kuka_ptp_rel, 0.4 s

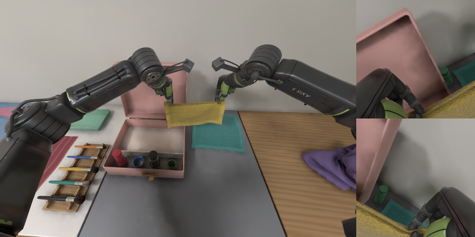R joints 89 51 -73 108 -113 78 -119, 533 -188 219, 1 17 -99, 100 -4 1, 0, tips 8 42 122, 17 53 125, 6 45 63, -10 43 56, -22 41 51. L joints 84 21 -69 96 55 -88 70, 542 -1 212, -2 -17 -98, -100 4 1, 0, tips 11 -40 123, 18 -49 123, 6 -45 63, -10 -43 56, -22 -42 51. Torso joints 353. Base. Head -3 44. Camera 103 -6 545, 71 -4 -70, -5 -100 0

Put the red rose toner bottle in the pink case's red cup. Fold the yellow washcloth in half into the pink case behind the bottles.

R: PTP_REL {A1 0.00, A2 0.06, A3 0.02, A4 0.06, A5 0.01, A6 -0.01, A7 0.00}
L: PTP_REL {A1 0.02, A2 -0.02, A3 -0.01, A4 0.04, A5 -0.01, A6 -0.04, A7 0.05}
